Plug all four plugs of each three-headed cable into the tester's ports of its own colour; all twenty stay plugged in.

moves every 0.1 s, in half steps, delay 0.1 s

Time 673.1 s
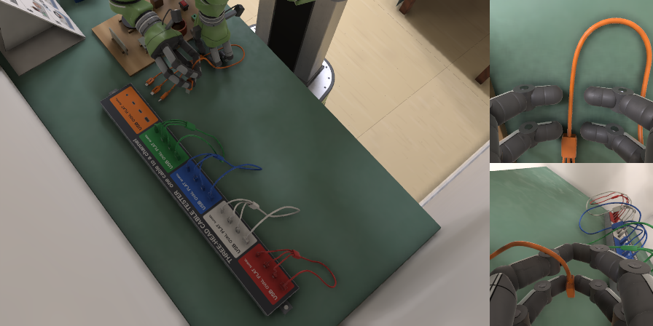C569 R484727393565525429449446434000t518497642i518505644m482507646r482490646e488688496 L494745424500600500556500417015t518517630i518486630m482486630r482515630e567692446

Lt500496500i500505500m500505500r500496500
Lt500496500i500505500m500505500r500495500
Lt500496500i500505500m500505500r500495500
Lt500496500i500505500m500505500r500495500
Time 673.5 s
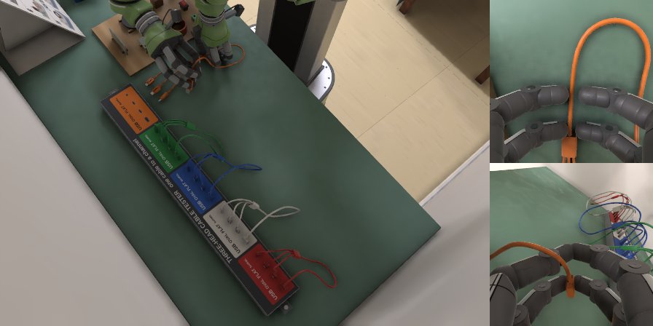C569 R484727393565525429449446434000t518497642i518505644m482507646r482490646e488688496 L494745424500600500556500417005t518512630i518491630m482491630r482511630e567692445

Lt500496500i500505500m500505500r500495500
Lt500496500i500505500m500505500r500495500
Lt500495500i500505500m500506500r500495500
Li500506499m500501499r500499499
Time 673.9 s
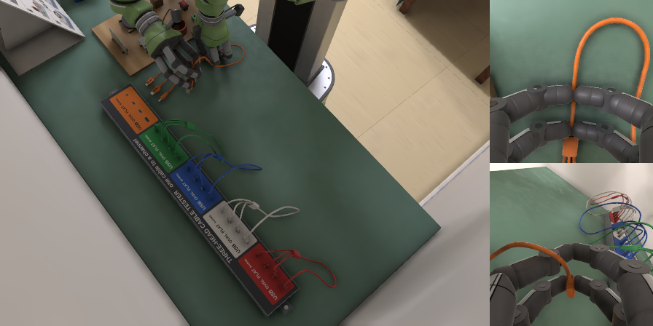C569 R484727393565525429449446434000t518497642i518505644m482507646r482490646e488687496 L494745424500600500556500417000t518509631i518494632m482493632r482508632e567692446

Lt500497498i500505497m500505497r500495497
L503504500500500500500t500491494i500513491m500514491r500486491
Lt500487490i500520485m500520486r500480486
Lt500485489i500522483m500522483r500478484
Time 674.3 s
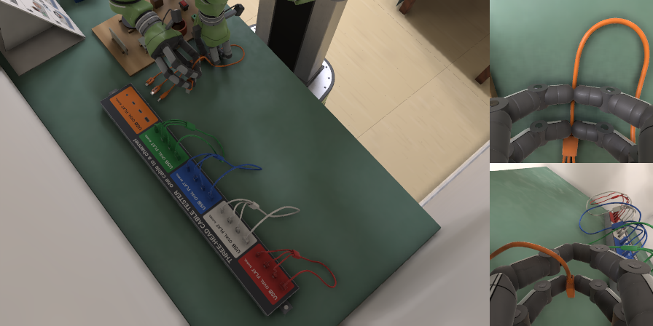C569 R484727393566525429449446434000t518497642i518505644m482507646r482490646e488688496 L494745424500600500556500417000t518508632i518495632m482493632r482508631e567692445

L502492501
R498498499503500500500 L502482501m500522484
R482494487512506494500 L500472500t500486490i500521485m500520486r500480486
R463488473523510489500i500450449 L500468497t500490493i500515490m500515490r500486491
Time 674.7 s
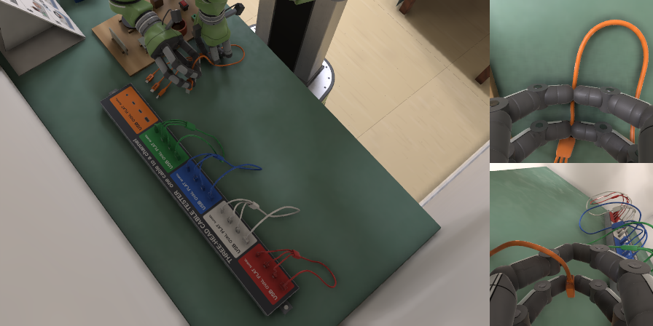C569 R483727393565526429448447433000t518497642i518505644m482507646r482490646e487687495 L494743423500600500556500417000t518508631i518495632m482494631r482507631e567691445

R451484462528514488500 L495466494t500492495i500512492m500512493r500489493
R448486459533514489500 L491468491
R447488461533514489500 L488468489
R447486461531514488500 L489468487
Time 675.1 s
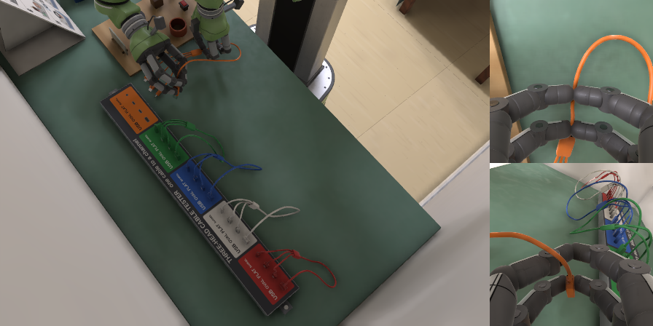C569 R473725385562535430438466429000t518497642i518505644m482507646r482490646e480683486 L493736422500600500556500417000t518508632i518495632m482494632r482507631e564689444

R447488461531516488500 L488466486
R448488459533516489500 L486466485
R448490459533514489500 L486466485
R452494457530514490500 L486466485
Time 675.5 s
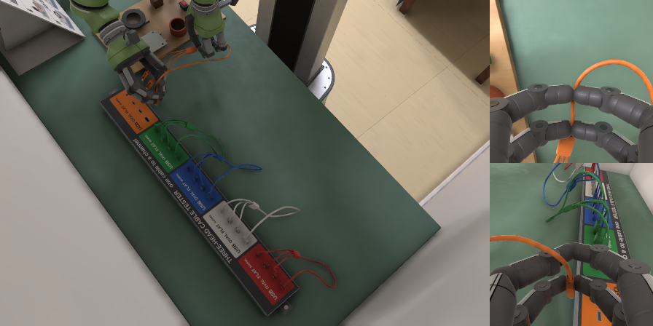C569 R462723377558546433429488431000t518497642i518505644m482507646r482490646e472676476 L490730419500600500556500417000t518508632i518495632m482494632r482507631e560686443

R473502463523510492500 L486466485
R497510470514506495500 L485468487
R506510485 L491478491
hold
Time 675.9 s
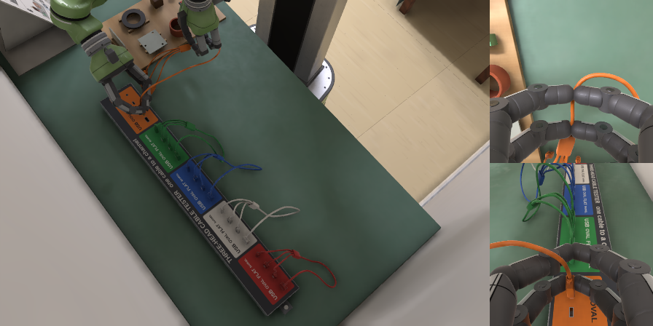C569 R457724369557552436425502434000t518497642i518505644m482507646r482490646e467672468 L486723415500600500556500417000t518508632i518495632m482494632r482507631e556683441

L503498502
hold
hold
hold
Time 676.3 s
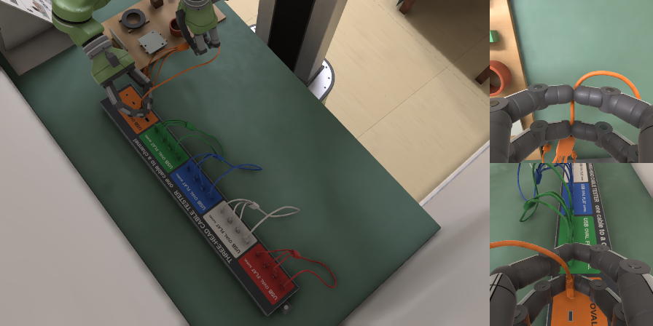C569 R457724369557552436424502435000t518497642i518505644m482507646r482490646e467672469 L487723415500600500556500417000t518508632i518495632m482494632r482507631e556683441

hold
hold
hold
hold
